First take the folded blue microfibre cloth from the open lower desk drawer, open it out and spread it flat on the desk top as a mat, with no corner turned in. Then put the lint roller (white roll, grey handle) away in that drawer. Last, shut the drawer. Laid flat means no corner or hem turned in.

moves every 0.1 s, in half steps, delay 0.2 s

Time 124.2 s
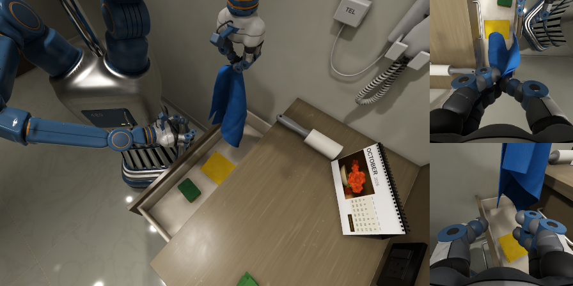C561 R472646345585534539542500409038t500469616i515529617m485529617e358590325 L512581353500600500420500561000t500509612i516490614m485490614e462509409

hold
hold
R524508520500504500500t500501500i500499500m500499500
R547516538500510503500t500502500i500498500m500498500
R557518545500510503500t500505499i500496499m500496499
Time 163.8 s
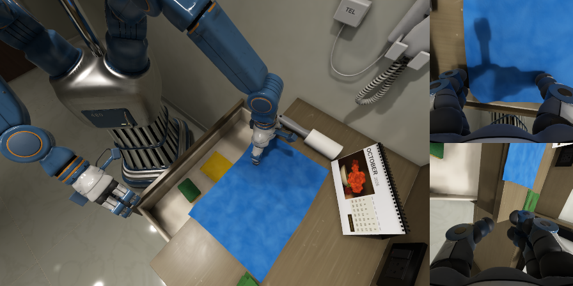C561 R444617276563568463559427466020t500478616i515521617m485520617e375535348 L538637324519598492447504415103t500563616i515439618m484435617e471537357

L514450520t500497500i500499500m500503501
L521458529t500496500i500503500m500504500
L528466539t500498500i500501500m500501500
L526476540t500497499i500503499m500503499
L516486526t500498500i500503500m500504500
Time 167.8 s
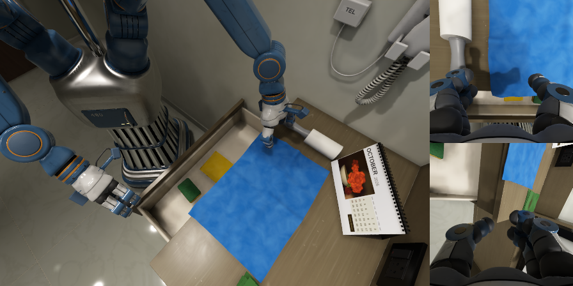C561 R444617276563568463559427466020t500478616i515521617m485520617e374535348 L545625328528592473439495421079t500552616i515450618m485450617e475528372

L538476512497502492500m500502500
L573458519494502485500t500492500i500506500m500506500
L588458520492502481500t500499500i500501500m500501500
L589470515492502481500t500494500i500505500m500506500
L588490506493502483500t500501500i500499500m500499500
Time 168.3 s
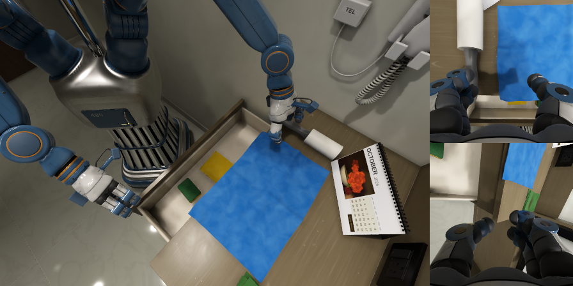C561 R444617276563568463559427466020t500478616i515521617m485520617e374535348 L558619332535588469438497422072t500548616i515453618m485453617e479528375

L579506500493502487500
L549508499495500493500
hold
hold
hold
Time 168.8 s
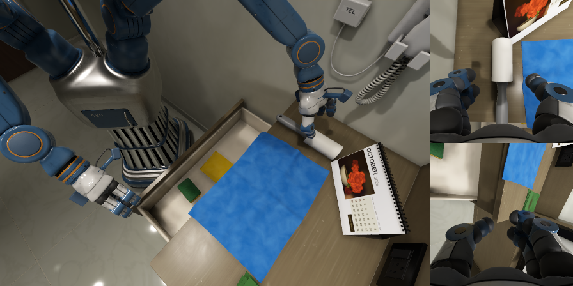C561 R445617276563568463559427466020t500478616i515521617m485520617e374535348 L574618332543583465437500422073t500548616i515453618m485453617e487536376

hold
hold
L492502461
L485506420501502502500
L483510401
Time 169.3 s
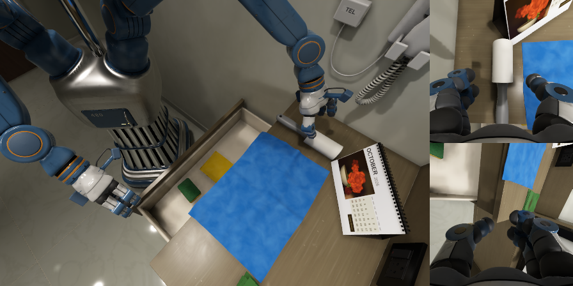C561 R444617276563568463559427466020t500478616i515521617m485520617e374535348 L573618332543583465437500422073t500548616i515453618m485453617e487536375

L483510404501502502500
L482510407
L483516411501502502500
L490534428
L498550450
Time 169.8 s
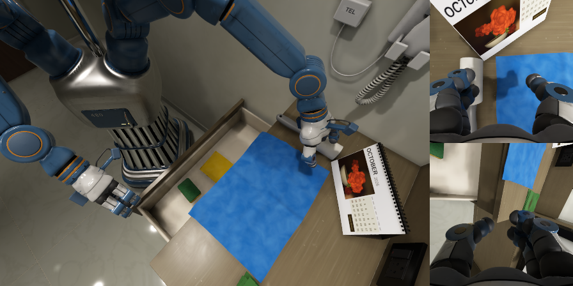C561 R444617276563568463559427466020t500478616i515521617m485520617e374535348 L569621306541584465436499423073t500548616i515453618m485453617e483548359

L503560470
L506560484
L504544495
L502526499
L501510502
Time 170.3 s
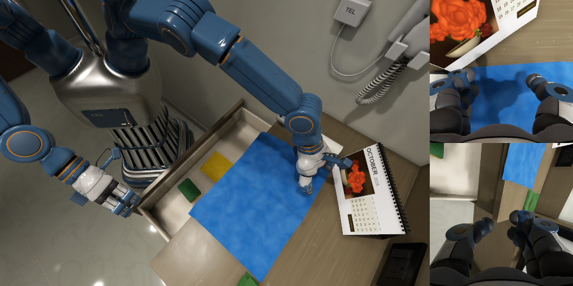C561 R444617276563568463559427466020t500478616i515521617m485520617e374535348 L568636295540585465435499424073t500548616i515453618m485453617e486562353

L503502500
L506502498
L509502496
L509502496
L508500497m498499501
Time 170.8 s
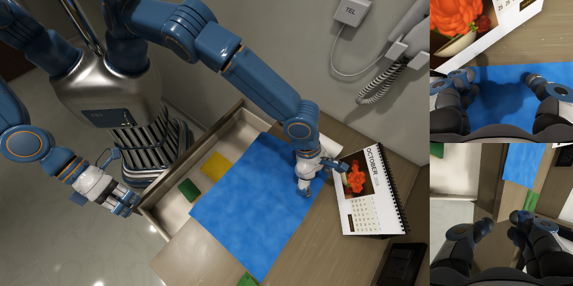C561 R444617276563568463559427466020t500478616i515521617m485520617e374535348 L570637295541584465435500424073t500548616i515453618m486453617e486565353

L504494499
L502482503
L497454510m499500500
L493430517m500501500
L493426535
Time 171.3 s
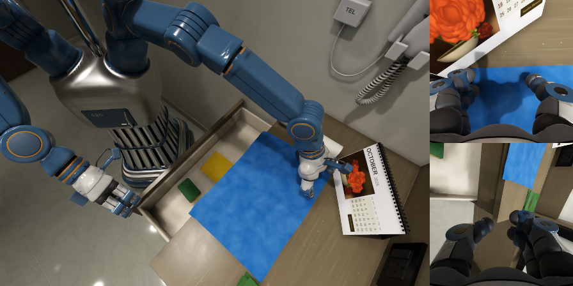C561 R444617276563568463559427466020t500478616i515521617m485520617e374535348 L571635295540585465435499424073t500548616i515453618m484452618e486562354

L500442554500502500500m501500500
L507466571499502498500
L512484582499502498500
L513494587499504498500
L514496588
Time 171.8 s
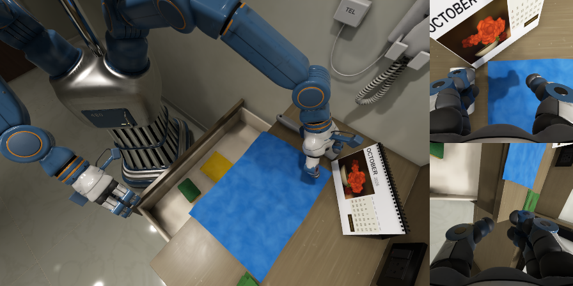C561 R444617276563568463559427466020t500478616i515521617m485520617e375535348 L571620308541584464434500424073t500548616i515453618m485452618e485545364

L513496587500504500500
L513496580499504498500
L507496551
L503498518
L500500500
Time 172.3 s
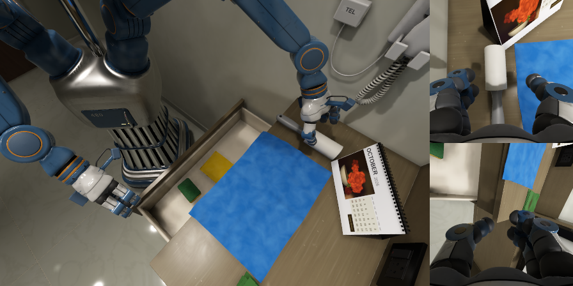C561 R444617276563568463559427466020t500478616i515521617m485520617e374535348 L574619331541583462432500427073t500548616i515453618m485452618e489537378

hold
L500504500i500501500m500501500
L505524497500498500500t500498500i500502500
L509546491
L510552490t500499500i500501500
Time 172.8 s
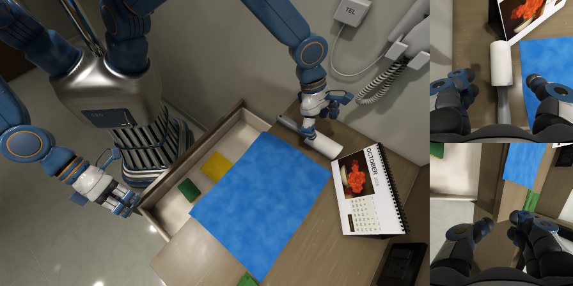C561 R444617276563568463559427466020t500478616i515521617m485520617e374535348 L574620331541583462432500427073t500548616i515453618m485452618e490538377

L510544493t500495499i500504499m500504499
L507534495t500499500i500501500m500500499
L505530497t500495500i500504500m500503500
L503528498t500501500i500500501m500501500
L503524498i500499500
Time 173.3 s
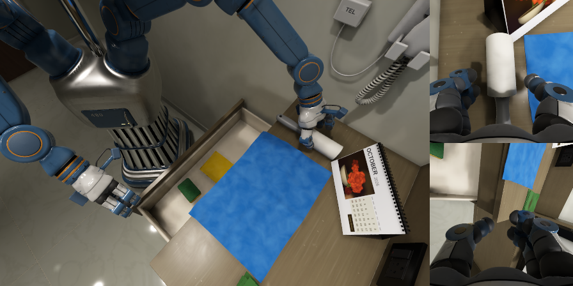C561 R444617276563568463559427466020t500478616i515521617m485520617e374535348 L577632329541583462433500426067t500545616i515456617m485454617e494546375

L502514499i500499500
L500506500
L500500500
Lt500497500i500503500m500503500
Lt500491500i500508500m500508500
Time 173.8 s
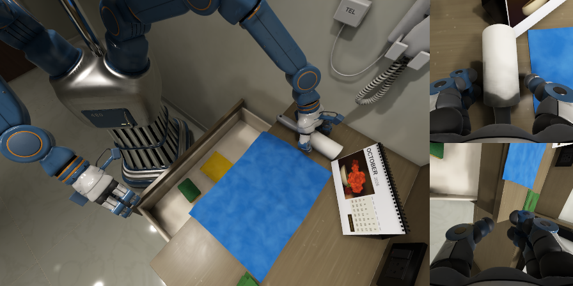C561 R444617276563568463559427466020t500478616i515521617m485520617e374535348 L577636328541583462433500426068t500546616i515456618m485455617e495549374

Lt500488500i500512500m500512500
Lt500488500i500512500m500512500
Lt500496500i500503500m500504500
Lt500497499i500503499m500502499
Lt500494498i500506498m500504499
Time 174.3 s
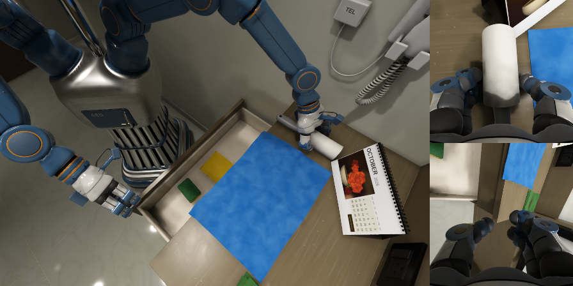C561 R444617276563568463559427466020t500478616i515521617m485520617e374535348 L577636328541583462433500426047t500535616i515465618m485466617e495549374

Lt500491497i500508497m500506498
L500496500
L498486501t500491497i500509498m500507498
L497476502
L493464507
L487456512
L483450517
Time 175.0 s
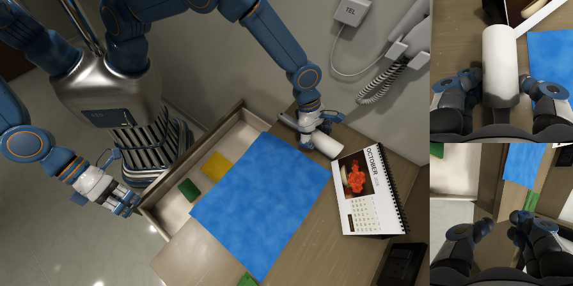C561 R444617276563568463559427466020t500478616i515521617m485520617e374535348 L577633328541583462433500426045t500534615i515466617m485466617e494546375

L481454518
L488472511
L495490503
hold
hold
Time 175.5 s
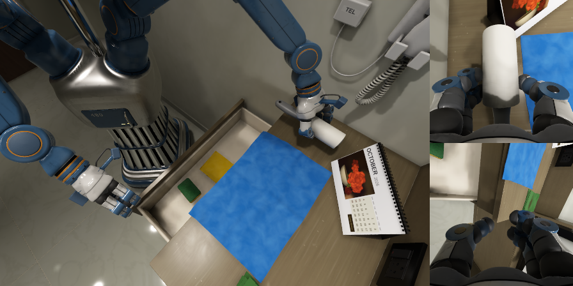C561 R444617276563568463559427466020t500478616i515521617m485520617e374535348 L573623332541583462433500426045t500534615i515466617m485466617e490538378

L471498531500484500500
L443498561500468500500
L431494572500462500500
L432496573500462500500
L434500572500462500500
